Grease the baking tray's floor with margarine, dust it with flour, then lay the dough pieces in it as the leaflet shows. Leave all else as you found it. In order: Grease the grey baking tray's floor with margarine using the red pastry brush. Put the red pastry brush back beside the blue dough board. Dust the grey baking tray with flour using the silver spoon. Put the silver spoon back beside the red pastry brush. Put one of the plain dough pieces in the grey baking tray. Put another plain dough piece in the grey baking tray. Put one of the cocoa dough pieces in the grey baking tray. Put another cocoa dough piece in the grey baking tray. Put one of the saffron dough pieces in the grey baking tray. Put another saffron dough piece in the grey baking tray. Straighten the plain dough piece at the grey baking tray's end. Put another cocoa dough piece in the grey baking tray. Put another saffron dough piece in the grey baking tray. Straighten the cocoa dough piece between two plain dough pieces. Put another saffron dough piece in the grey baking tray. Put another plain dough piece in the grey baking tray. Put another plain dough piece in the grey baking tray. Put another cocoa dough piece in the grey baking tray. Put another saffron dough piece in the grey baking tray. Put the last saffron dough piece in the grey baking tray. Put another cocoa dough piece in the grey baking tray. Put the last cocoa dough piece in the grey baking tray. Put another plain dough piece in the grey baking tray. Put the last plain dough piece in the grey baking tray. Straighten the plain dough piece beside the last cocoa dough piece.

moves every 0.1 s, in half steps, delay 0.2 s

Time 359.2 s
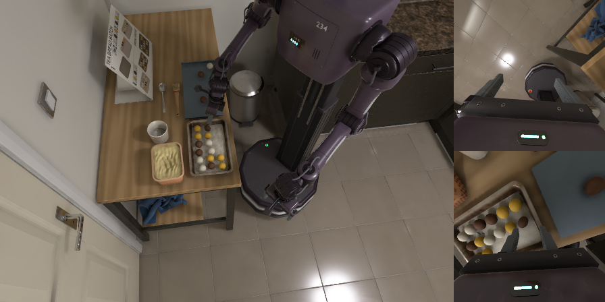C561 R482788456480597489520515597044e535705533 L552778344501600500431500573110e614720408

R474482596511476488500e479484516
R474480596515478484500e464490508
R472500589518484481500
R476520575517488482500
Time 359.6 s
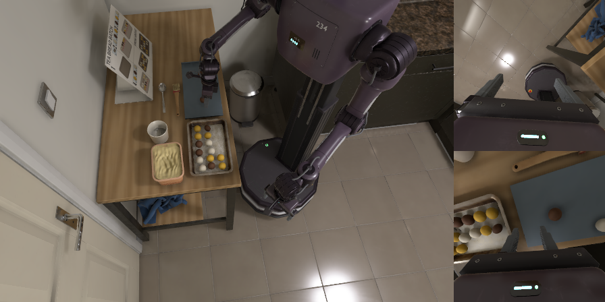C561 R476784478490599491501509600044e534699540 L552778344501600500431500573110e614720408

R486516545510492491500
hold
hold
R504498499500500500500
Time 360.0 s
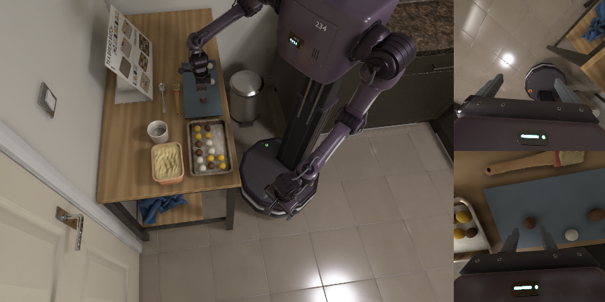C561 R471787491500600500493500600044e526698541 L551778344501600500431500573110e614720408

hold
hold
hold
R503538500
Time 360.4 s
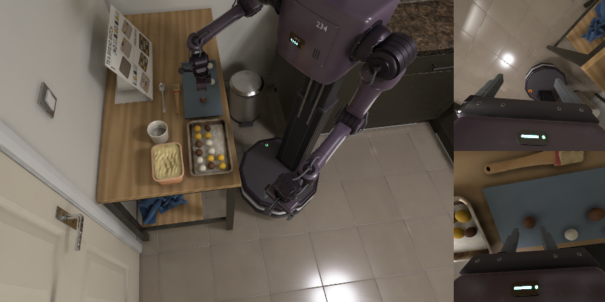C561 R472786491500600500493500600044e526698540 L552778344501600500431500573110e614720408

R503572500
R503562500
R503534500
R503514500
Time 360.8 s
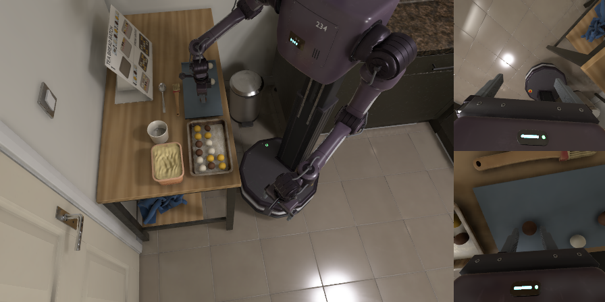C561 R472797491500600500493500600044e525700539 L552777344501600500431500573110e614720408

hold
hold
R501498499500500500497
R501498499
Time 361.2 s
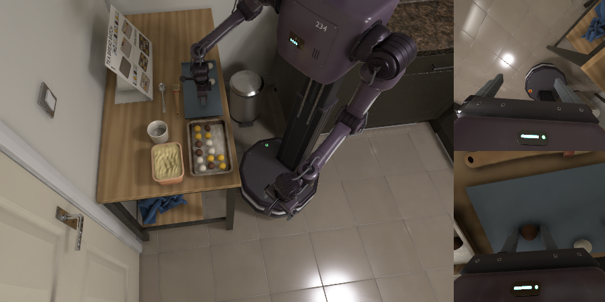C561 R472800491500600500493500600044e525700538 L552778344501600500431500573110e614720408

hold
R503498500500500500497
hold
R503498500501500501497
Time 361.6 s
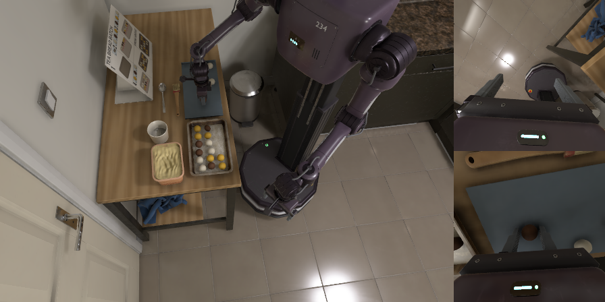C561 R472800491500600500493500600038e525700538 L552778344501600500431500573110e614720408

hold
R503498500500500500497
hold
R501498501499500501497
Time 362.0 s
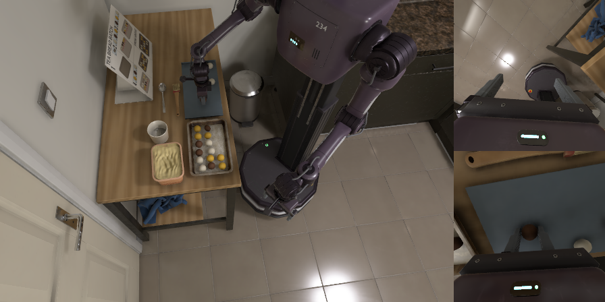C561 R472800491500600501493499600033e525700538 L552778344501600500431500573110e614720408

hold
R503498500500500500500
R501498499500500500497
hold
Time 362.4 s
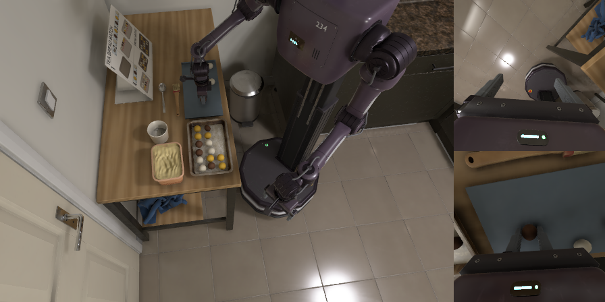C561 R472800491500600500493500600031e526700538 L552778344501600500431500573110e614720408

hold
R503498500500500500497
hold
hold
hold
